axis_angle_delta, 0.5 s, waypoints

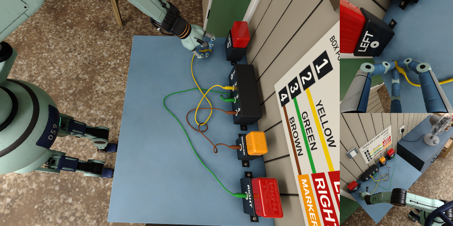R 635 364 22, 70 13 -71, -69 -13 -71, 9, tips 0 -12 143, 12 4 144, -12 4 144. Base. Camera 491 -191 628, -1 39 -92, 100 3 0

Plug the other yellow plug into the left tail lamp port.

position: 1.5 0.2 -0.4; rotation: -0.60 0.24 0.76 0.1; gripper: 0.0; index: -0.6 -0.1 -0.2; middle: 0.6 -0.1 -0.3
base: 0.0 0.0 0.0
